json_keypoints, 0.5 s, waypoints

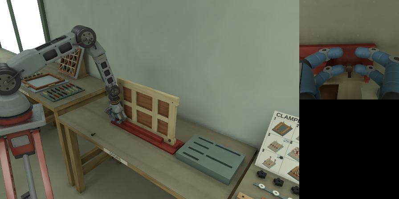R 267 -569 34, 5 -10 -99, 92 39 0, 21, tips 19 -18 131, 18 19 131, -18 18 130, -18 -18 130. Base. Camera -993 -146 872, 79 -42 -45, -46 -89 1
{"arm": {"points": [261.4, -556.2, 153.0, 248.2, -576.6, 33.7, 285.6, -560.5, 33.7], "thumb": [18.8, -18.0, 130.8], "index": [18.4, 18.7, 130.7], "middle": [-18.4, 18.1, 130.3], "ring": [-18.4, -18.2, 130.4]}, "base": [0.0, 0.0, 0.000]}

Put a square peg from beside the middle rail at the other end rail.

{"arm": {"points": [254.8, -529.0, 150.6, 241.2, -560.0, 33.7, 277.4, -543.8, 32.0], "thumb": [18.8, -17.6, 130.8], "index": [18.4, 17.9, 130.8], "middle": [-18.4, 18.2, 130.2], "ring": [-18.4, -18.3, 130.4]}, "base": [0.3, 0.1, 0.000]}
